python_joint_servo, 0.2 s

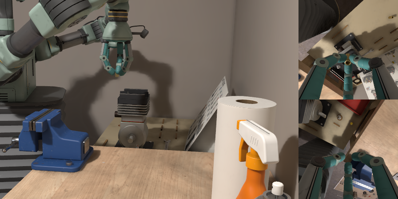R joints 130 45 -100 111 -98 120 -51, 399 -215 349, 0 0 -100, -25 -97 0, 16, tips 0 -16 147, 14 9 147, -14 8 146. L joints 106 28 -75 107 -120 135 101, 421 100 310, 0 0 -100, 39 92 0, 7, tips 0 11 145, 10 -6 146, -11 -6 145. Torso joints 295. Base. Camera 314 -1334 494, 16 97 -21, 99 -16 3
right.servo_j([2.267, 0.783, -1.747, 1.930, -1.719, 2.101, -0.890])
right.gripper.move(0.016)
right.move_thumb(0.000, -0.016, 0.147)
right.move_index(0.014, 0.009, 0.147)
right.move_middle(-0.014, 0.008, 0.146)
left.servo_j([1.850, 0.481, -1.311, 1.869, -2.095, 2.359, 1.758])
left.gripper.move(0.007)
left.move_thumb(0.000, 0.011, 0.145)
left.move_index(0.010, -0.006, 0.146)
left.move_middle(-0.011, -0.006, 0.145)
torso.move(0.295)
base.move(0.000, 0.000, 0.000)

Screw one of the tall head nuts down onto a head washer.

left.servo_j([1.844, 0.278, -1.331, 1.588, -2.202, 2.388, 2.070])
left.gripper.move(0.000)
left.move_thumb(0.000, -0.005, 0.137)
left.move_index(-0.009, 0.006, 0.132)
left.move_middle(0.008, 0.005, 0.133)
